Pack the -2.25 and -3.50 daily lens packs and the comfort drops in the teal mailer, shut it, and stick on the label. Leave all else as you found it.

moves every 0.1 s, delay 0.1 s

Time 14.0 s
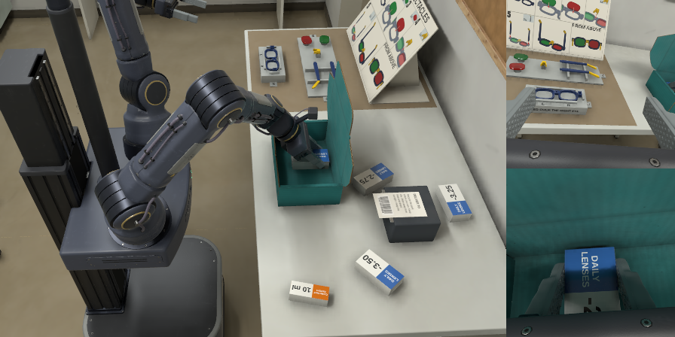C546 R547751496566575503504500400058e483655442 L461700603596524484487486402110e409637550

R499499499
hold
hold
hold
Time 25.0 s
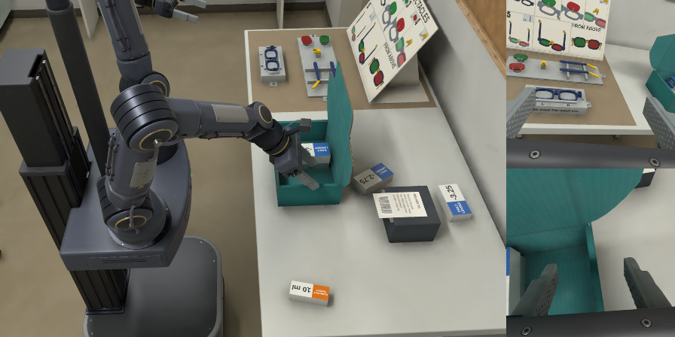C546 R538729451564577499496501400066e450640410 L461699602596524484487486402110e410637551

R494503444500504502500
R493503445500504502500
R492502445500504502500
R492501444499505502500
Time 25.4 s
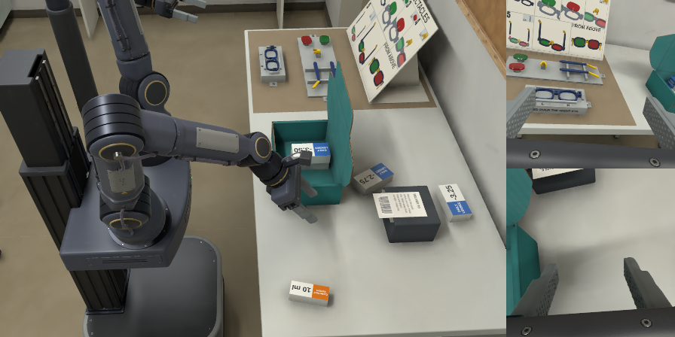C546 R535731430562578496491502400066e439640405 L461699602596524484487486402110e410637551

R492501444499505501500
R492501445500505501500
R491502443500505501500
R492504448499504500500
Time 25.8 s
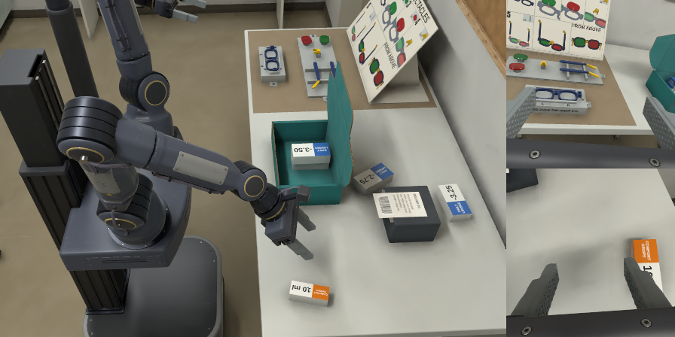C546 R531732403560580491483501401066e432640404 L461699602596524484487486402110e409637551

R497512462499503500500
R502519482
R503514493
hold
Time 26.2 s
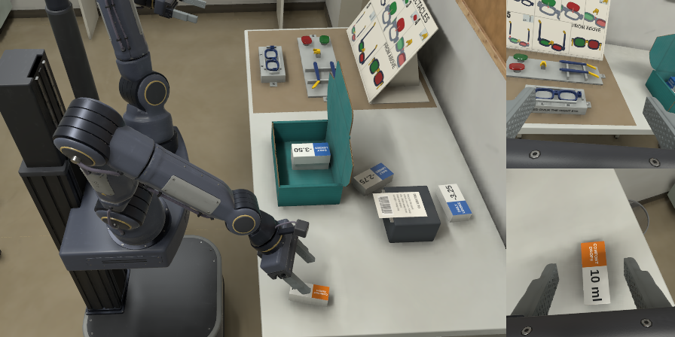C546 R531737393559580489481501402066e436640403 L461699602596524484487486402110e409637551

hold
hold
hold
hold
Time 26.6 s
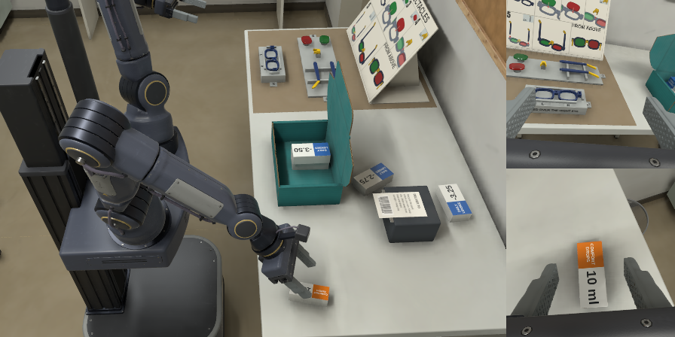C546 R531738392559580489480501402066e436640403 L461699602596524484487486402110e409637550

R500500501
hold
hold
hold
R503507500
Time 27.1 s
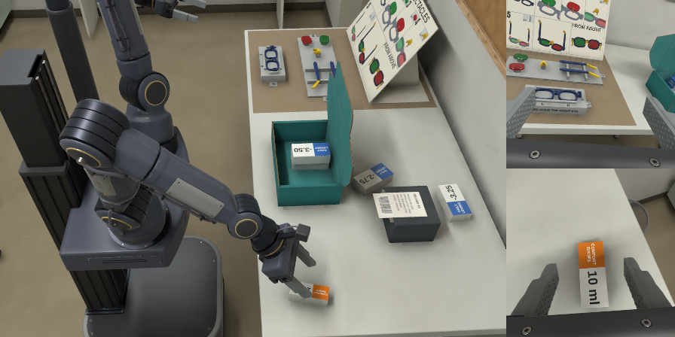C546 R531738393560580489481500402066e436640403 L460699602596524484487486402110e409637550

R506515499
R507521498499500501500
R508523498
R507521498500500500500
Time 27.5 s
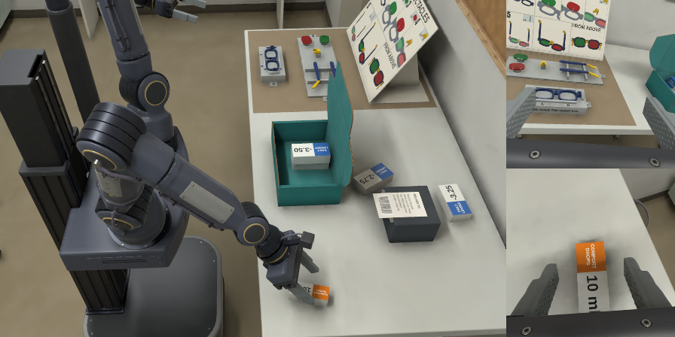C546 R535747392559580488481500402066e446642403 L461699602596524484487486402110e409637550

R506517498500500500460
R503511499500500500460
R502506500500500500460
R500502499500500499467
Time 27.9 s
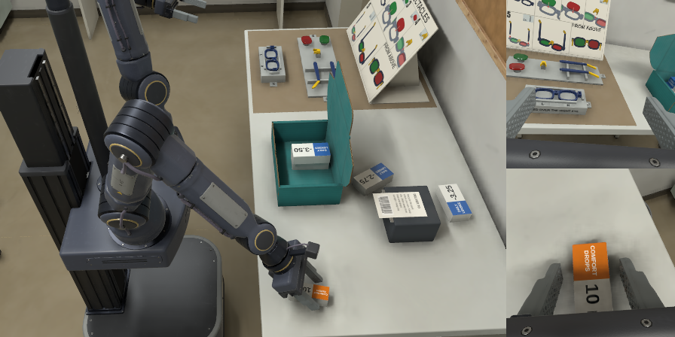C546 R536752392558580488481500402043e454643406 L461699602596524484487486402110e409637550

hold
hold
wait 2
R499500499500500500490
hold
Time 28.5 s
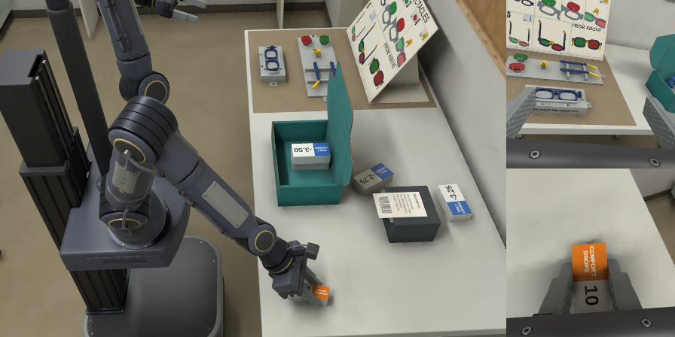C546 R536752392559580488481500402032e455643407 L461699602596524484487486402110e409637550

hold
R500497500
R500492500
R500485500
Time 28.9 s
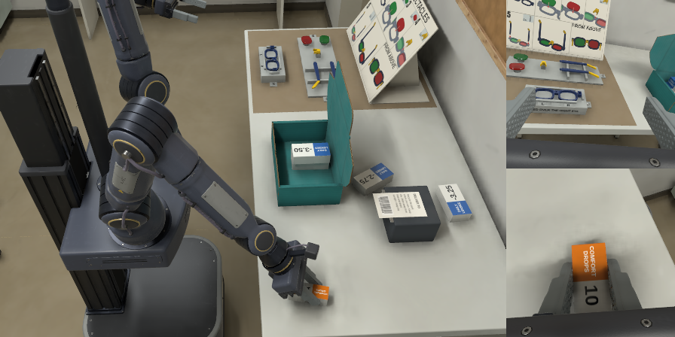C546 R536751392559580488481500402032e453643405 L461700602596524484487486402110e409637550

R498478503
R497470516500499500500
R498466532500497500500
R499474546500495500500
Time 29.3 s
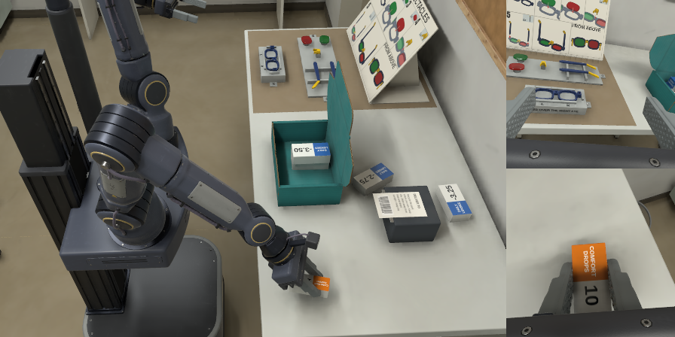C546 R536740396559580489482500402032e441641403 L461699602596524484487486402110e409637550

R501487552501495500500
R504492554501494500500
R505493555501494501500
R506492555501494500500
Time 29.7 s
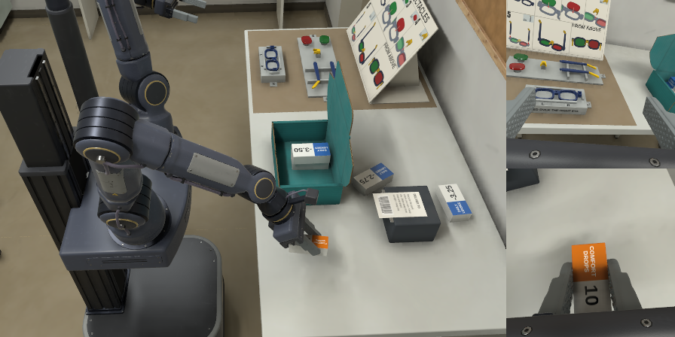C546 R537734422560580495491500400032e443640405 L461699602596524484487486402110e409637550

R507490555500495500500
R507489554500496500500
R507489554500496500500
R507491554500496500500e523504513
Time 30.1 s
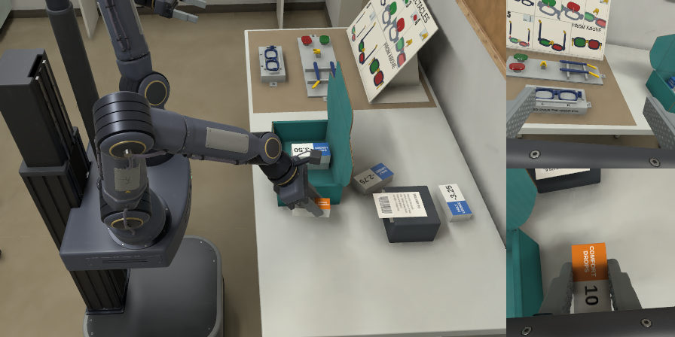C546 R540730443560580498497500400032e450641410 L461699602596524484487486402110e409637550

R506494555500496499500e525505516
R505497555500496499500e526504521
R504498553500496500500
R503502541
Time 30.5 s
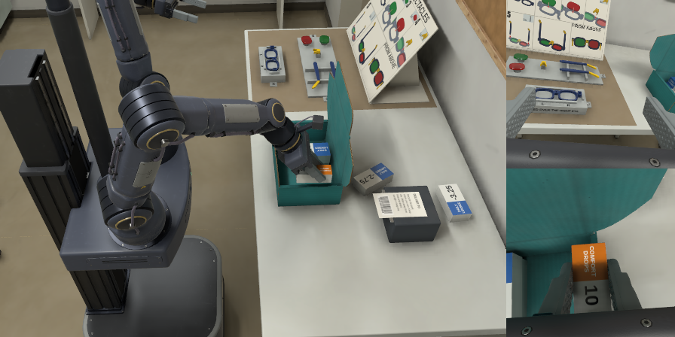C546 R543728470560580502503500400032e462643418 L461699603596524484487486402110e409637550

R503505529
R502504514501499499500
hold
hold
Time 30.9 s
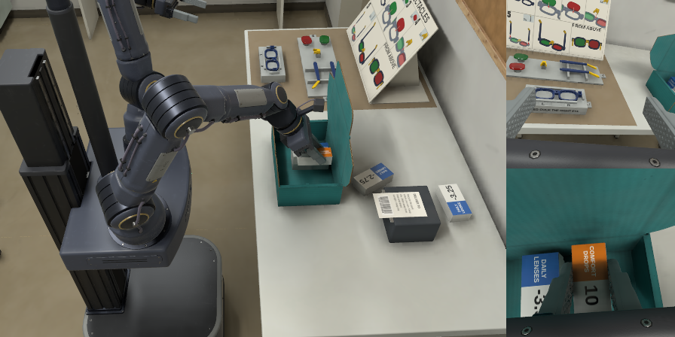C546 R544730478560580503505500400032e466644423 L461700603596524484487486402110e409637550

R499499499500500500500
hold
R499501500
R498509499
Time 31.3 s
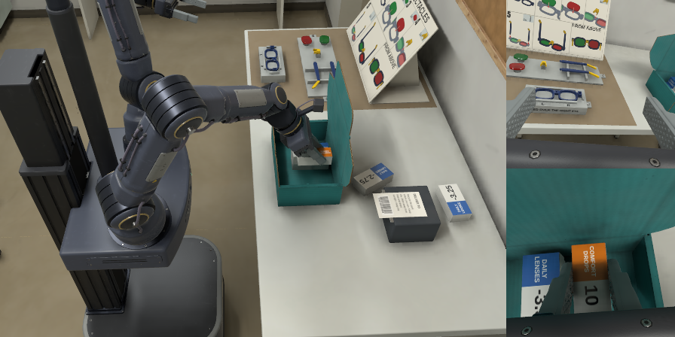C546 R544730478560580503505500400032e466644423 L461700603596524484487486402110e409637550

R498518498
R498528498499500500500
R499534499
R499534500
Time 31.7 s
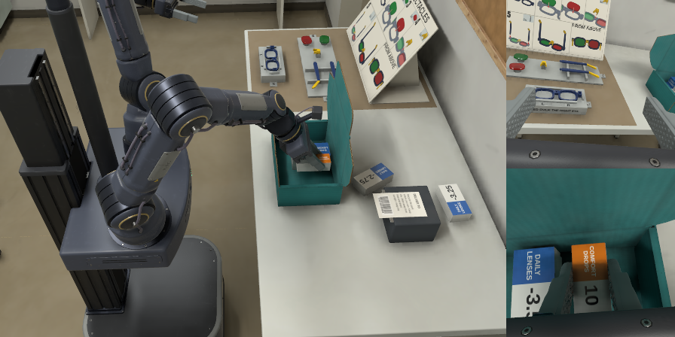C546 R544739478560580502505499400032e471646427 L461700603596524484487486402110e409637550

R499527499
R498520499
R499512499501500500510
R499505499500500500509
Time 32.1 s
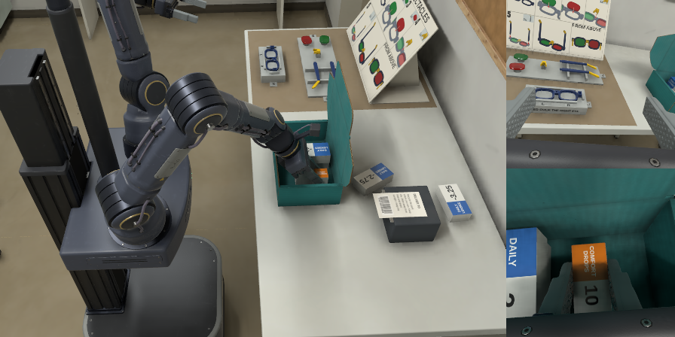C546 R544751478560580503505500400032e475649431 L461700603596524484487486402110e409637550

hold
hold
hold
hold
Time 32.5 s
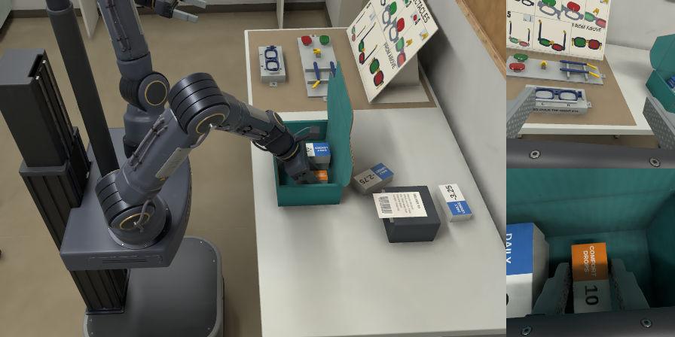C546 R544751478560580502505499400041e476649432 L461700603596524484487486402110e409637550

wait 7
R499499498
hold
hold
hold
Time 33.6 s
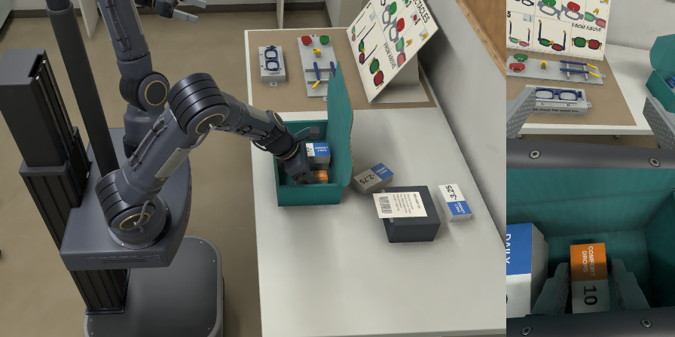C546 R544751477560580502505499400041e475649431 L461700603596524484487486402110e409637550

R499491500 L510500493501504501460
R499480499 L522501487503508501460
R498467498501500500500 L533502481504512501460
R498458498502499500500 L540503477505515502500
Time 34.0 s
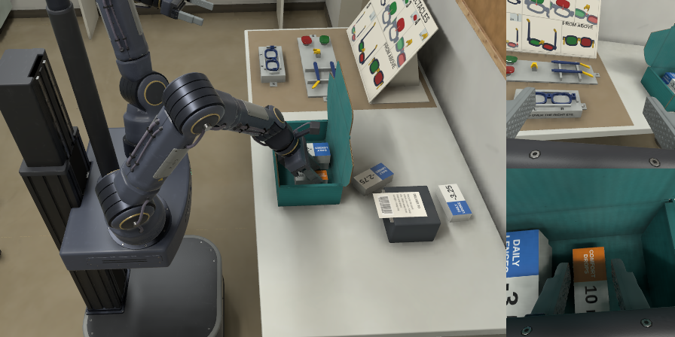C546 R543743477560580502505500400041e471646428 L470700598593526474477489403104e409637551

R501457501505495498500 L544504476506516503461
R504462504509491496500 L544505476506516503500
R503470508511488494500 L545505476506517503500
R501477511513487494485 L545505477506517503500
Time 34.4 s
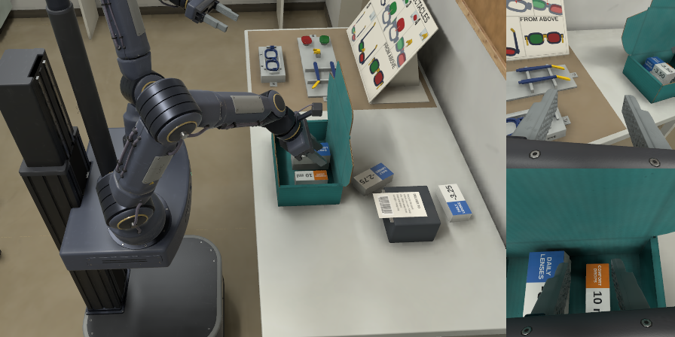C546 R544726480563574522519512403041e462643418 L492703586581535452450496413065e413638557

R498483512513487494500 L544505478506516502500
R497485511513487494500 L544504477506516502500
R495487510512487494500 L543503477506515503500
R495488508512487494500 L543503476506515503500
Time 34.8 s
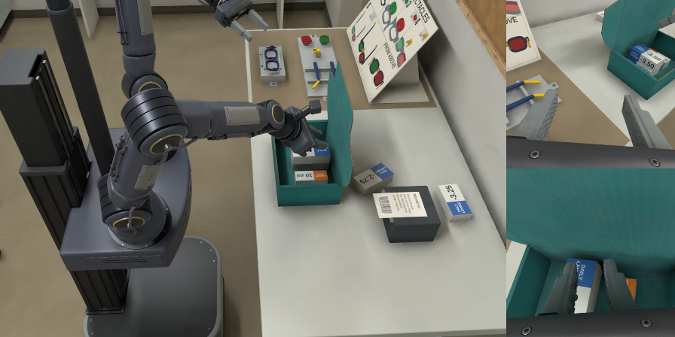C546 R543719485562562547539527412026e458643411 L512705577566543438431501428065e425640564

R494489506512488495500 L542503475505515502500
R494490503511489495500 L542502474505516502500
R494491501509490495500 L541501474505516502500
R494493498508490496500 L540501474505515502500
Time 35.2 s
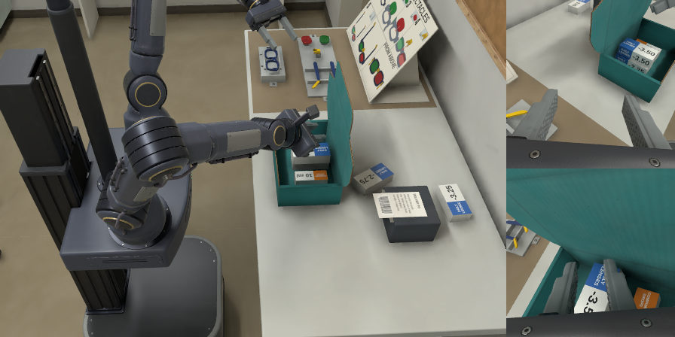C546 R541716486558551564553535423026e461650397 L528706567549549428417502444065e442643568

R493494494508490496500 L540501473505515502500
R493493489508490496500 L540501472505515502500
R493492482507488495500 L540502471505516502500
R494492472506487494500 L539503471505516502500
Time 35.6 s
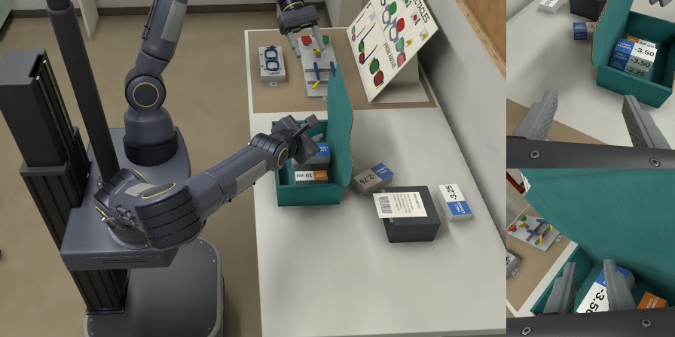C546 R538713482549540577567539437026e467675372 L546707555529556423406502466065e461651567

R496491465504487494500 L537502470505515502500
R497490464500485494500 L536502469505515502500
R501489468496484494500 L533504468504514502500
R505488474494484494500 L528505467503511501500
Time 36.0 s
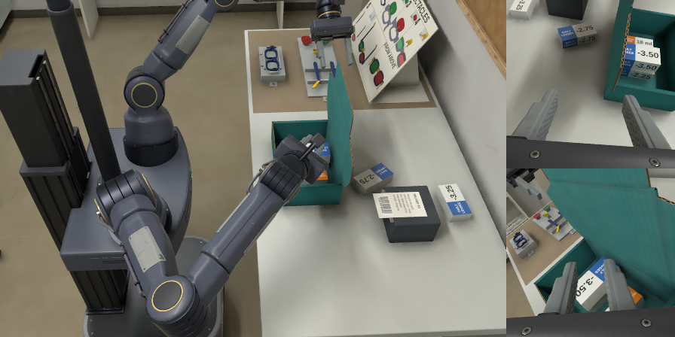C546 R538709466536535586582532453026e468710359 L562709541509563423401500489065e482665562

R507485481493483493500 L517506468502507500500
R508484487492483493500 L506506474
R510483492491484493500 L501503485
R511483495491484493500 L499501496
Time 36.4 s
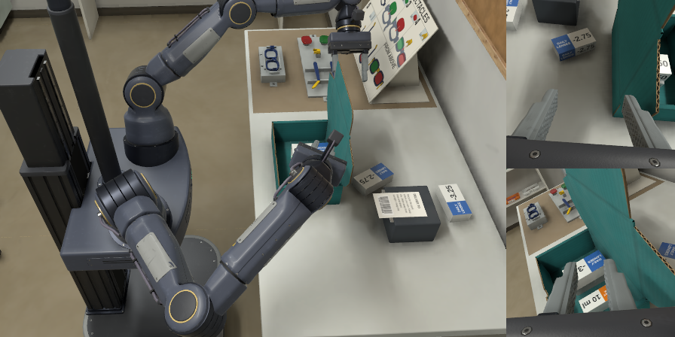C546 R543701459517544588595517474026e476713364 L567712530504565424400500495065e488669557

R513482496492484493500 L499500501500500500500
R515482496492485493500
R518483497491485493500
R519485499492486493500
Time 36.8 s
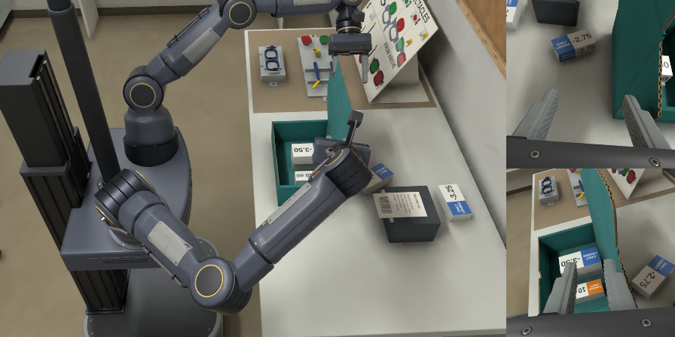C546 R549695457503552585600506493026e488705375 L567712530504565424400500495065e488669557

R519492504494489495500
R516499507496493497500
R509502505498497498500
hold
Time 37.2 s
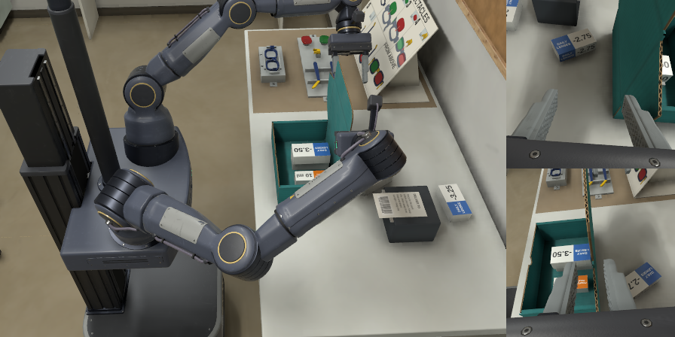C546 R556694459496557582600500505026e496700386 L567712530504565424400500495065e488669557

R499500500
hold
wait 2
L498499500
R499499501
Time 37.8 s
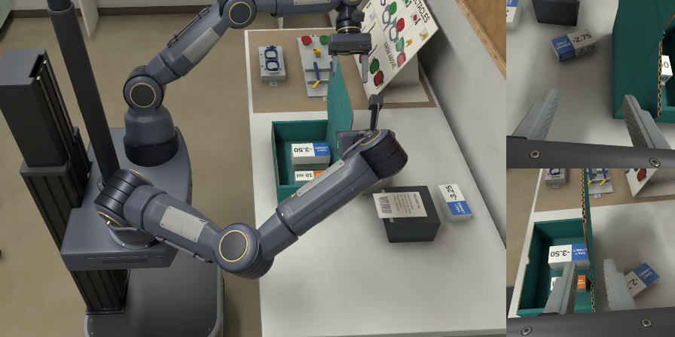C546 R556694459496557582600500505026e496700386 L567712530504565424400500495065e488669557

hold
hold
hold
R498503506
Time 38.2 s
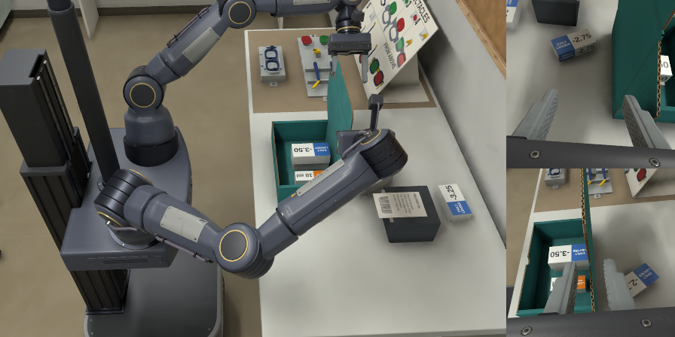C546 R556694459496557582600500505026e496700386 L567712530504565424400500495065e488669557

R497507513
R497513521
R496517527
R496518528
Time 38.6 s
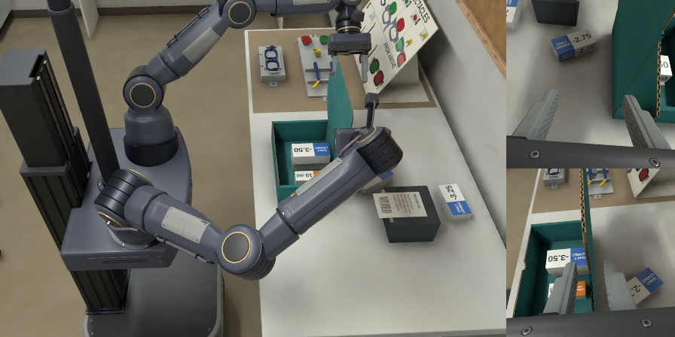C546 R555700469496557582600500505026e497704387 L567712530504565424400500495065e488669557

R497516526500499500474
R498510516
R498504507
R499500501
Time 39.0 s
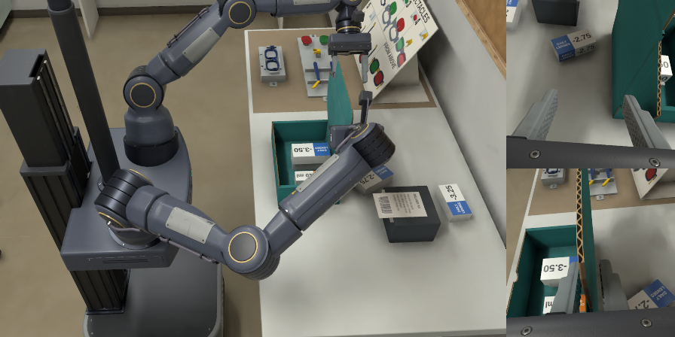C546 R555704475495557582600500506004e499706389 L567712530504565424400500495065e488669557

hold
hold
L495500501
L490501501
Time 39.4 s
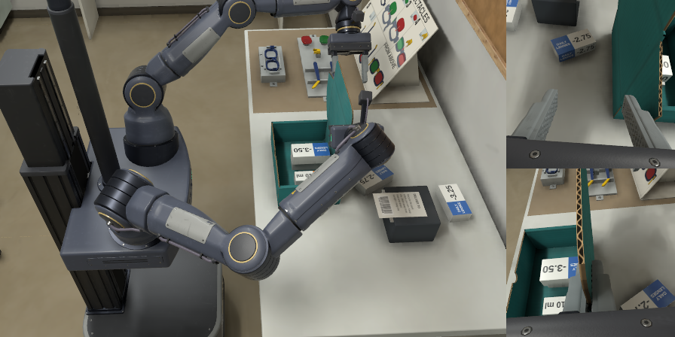C546 R555704475495557582600500506003e499706389 L566712530504565424400500495065e488669557

L483501499
L478501496499500499500
L477500490
R499499500500501500500 L477499485500500500500
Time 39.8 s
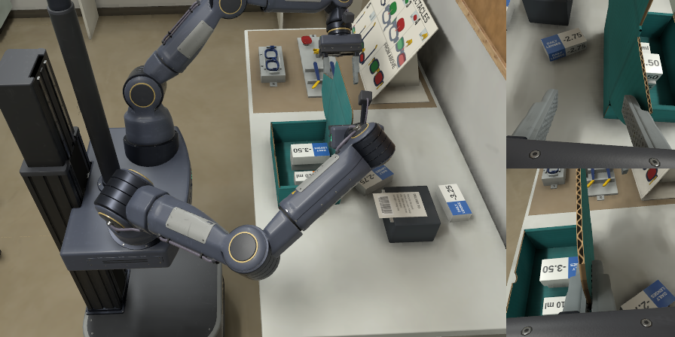C546 R555704474494557582600500507003e499706389 L558712529505564423400501494065e480660558

L481499477
L486499471
L492499468
L496499468500500501470
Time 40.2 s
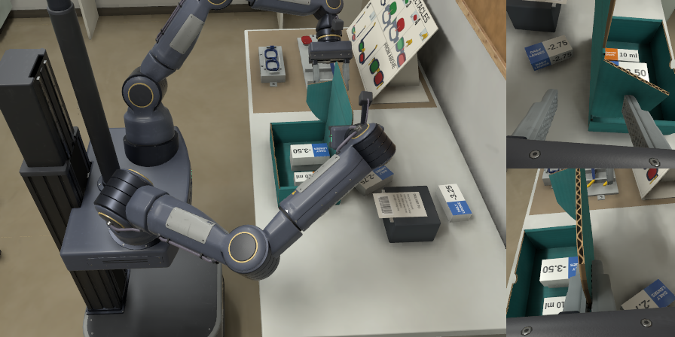C546 R555704474495557582600501506003e499706389 L552713517504564424400500495065e474654555

L499499472
L500499477499500500460
L500499484499500500460
L499499491500499500460e501499493
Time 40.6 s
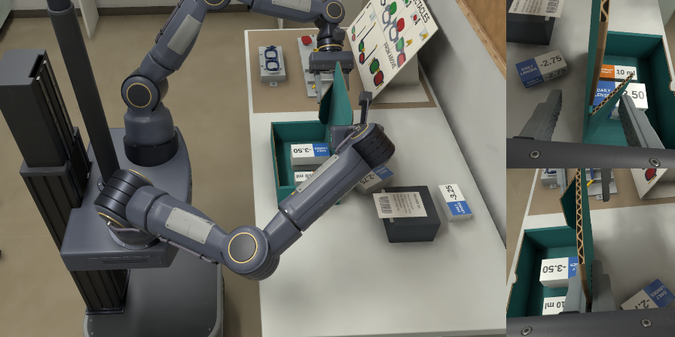C546 R555704474495557582600500506003e499706389 L552713509503564423400500495043e475654552

L499499495500499499460
L500499498500500499471
L500499500500500500500
hold
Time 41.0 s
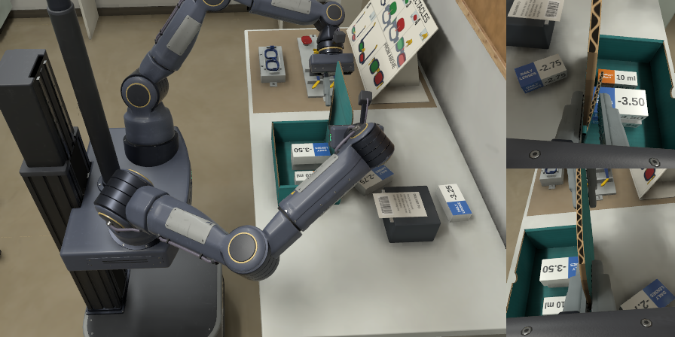C546 R555704475496557582600500505003e499706389 L553712507504564423400500495009e474653550

L499499500
L499499500
hold
hold
R499499500500500500511
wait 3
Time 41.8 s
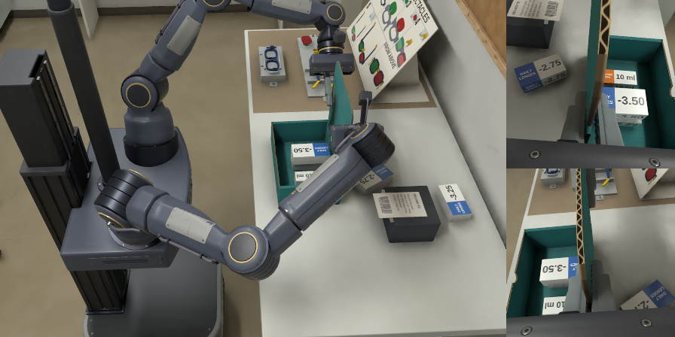C546 R555704475495557582600500506011e499706389 L552712507504564423400500495008e474653550

hold
R499500500
hold
R499499499
R499495494
R499489486
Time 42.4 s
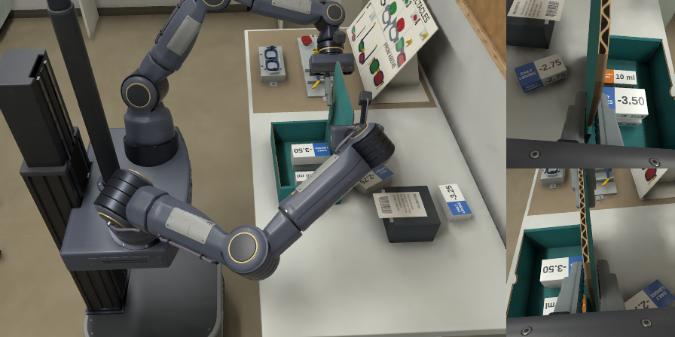C546 R555704474495557582600500506014e499706389 L552712507504564423400500495008e474653550

R500483477
R501478470500501500500
R505481467500501500486
R511489469
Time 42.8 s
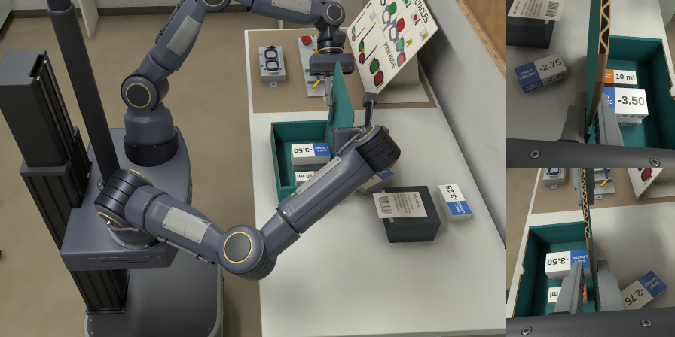C546 R556696463496557582600500505014e497702386 L552712507504564423400500495008e474653550

R513504474499500500500
R509522483496500500500
R504535488495500500500
R500541490494500500500
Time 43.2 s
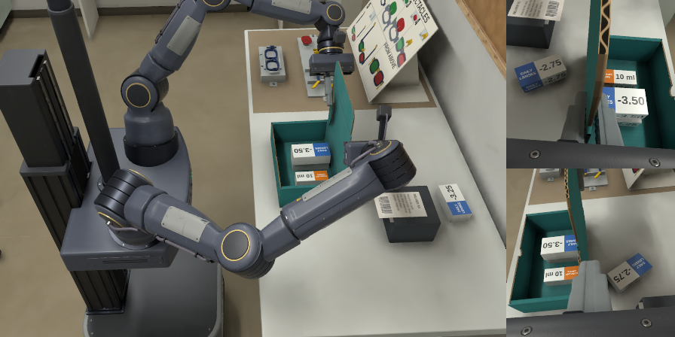C546 R561701453496560580600500505000e496704385 L553712507504564423400500495008e474653550

R493534493495500499500
R484518497
R477507501499500500500
R473506507
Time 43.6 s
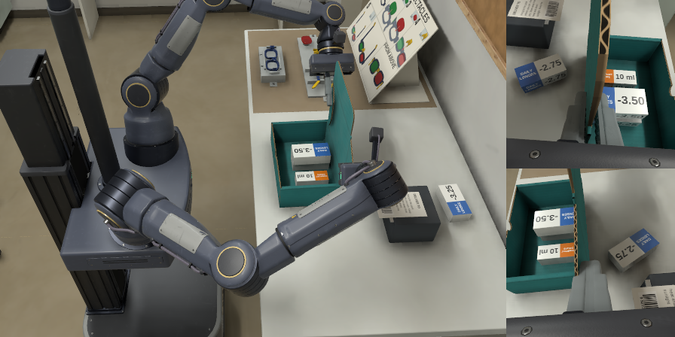C546 R557712451497563577600499504000e492708378 L552712507504564424400501496008e474653550

R473504516
R475500523
R480500525 L499499500500498500500
R486500520500500500500 L498499500500498498500
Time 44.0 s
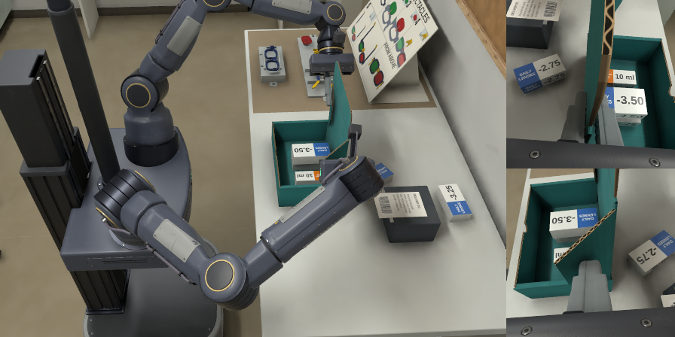C546 R547714457497564577600500504000e489710375 L552712507503564423400500497008e475653550

R487502513500504500500 L495500500500499494500
R486505506500509500500 L488501499501501487500
R485507502500512500500 L484502498502502483500
R486508500500512500500 L483504498502503482500
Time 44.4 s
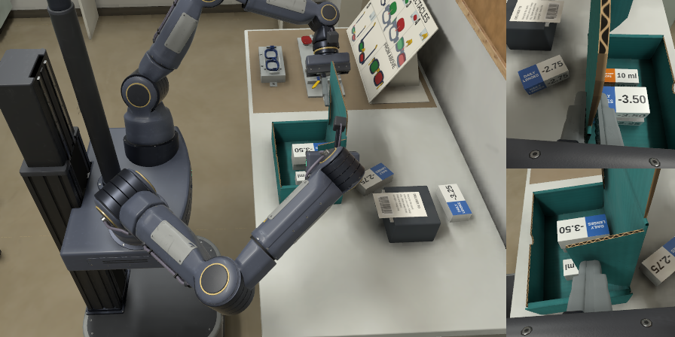C546 R542716462504564576600500495000e483709370 L549713507512564424401515496008e466648553

R487509500500512500500 L484505498502503482500
R487511500500513500500 L484506498502503482500
R488512500501513500500 L484507499502502482500
R488512499501513500500 L484508499502502482500
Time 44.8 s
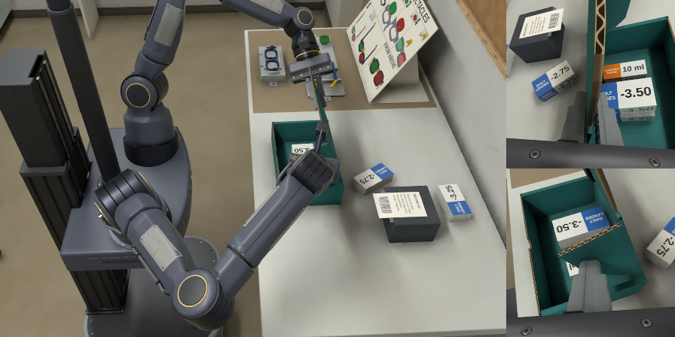C546 R536720462518565574597500476000e474708363 L543715506528560425409541499008e455644557

R489513499500513500500 L485509499502502483500
R491514500499513500500 L486510499502501483500
R492512500500511500500 L487510499502501484500
R493506499501508500500 L490507499501501489500
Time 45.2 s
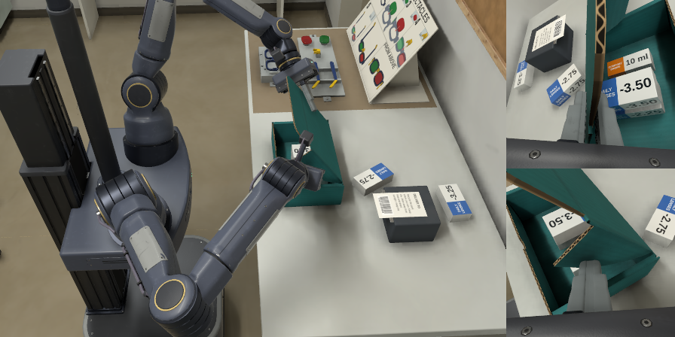C546 R532726461532565569591500458000e466703359 L537718506543552426424565501008e449643561

R491493492500506500500 L494504500501501494500
R485475482500505500500 L497502500
R483462480501505499500
R489455488501504499500 L499501500500500500500
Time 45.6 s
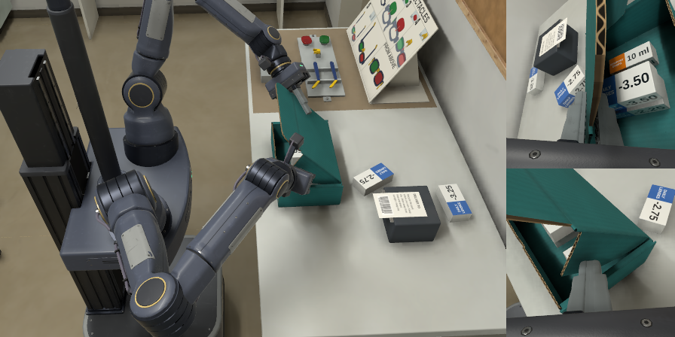C546 R527721456539564566586500449000e456698356 L535720506546549426429571503008e448643562

R496452499500504500500
R501451507500504500500
R501459519500504500500
R499473532501504499500
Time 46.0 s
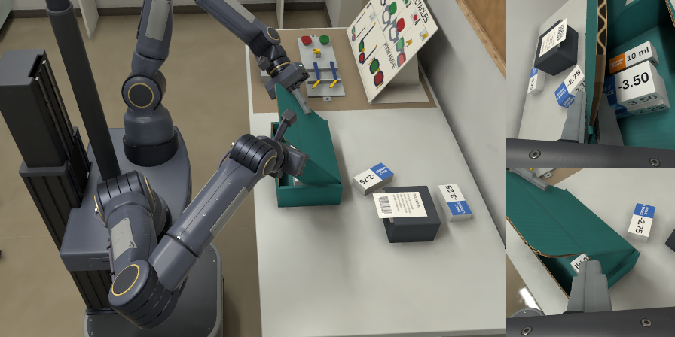C546 R526699458544563564582500443000e456685361 L535720506547549426430571502008e448643562

R497485543501504499500
R495494549501503500500
R494497553501503499500
R494498554501503499500
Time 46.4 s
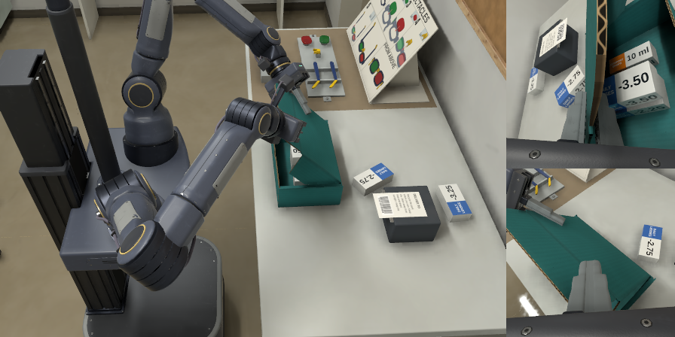C546 R525695475547563562580501439000e462669373 L535720506547549426430571502008e448643562

R494498552500504499500
R494498552500504499500
R495498544501503499500
R496499532
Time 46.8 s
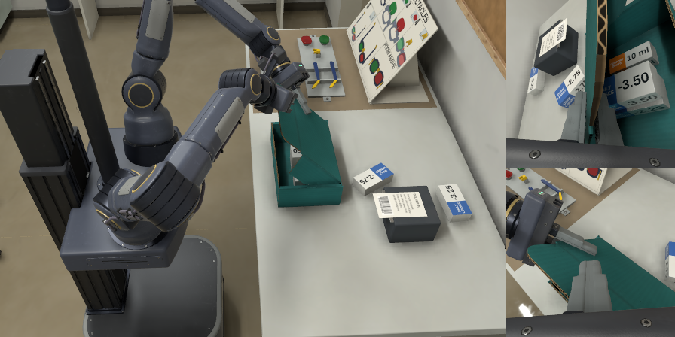C546 R523694498551562560576500435000e466656392 L535720506547549426430571502008e448643562

R497499518501501500500
R498500507
R499500501
hold
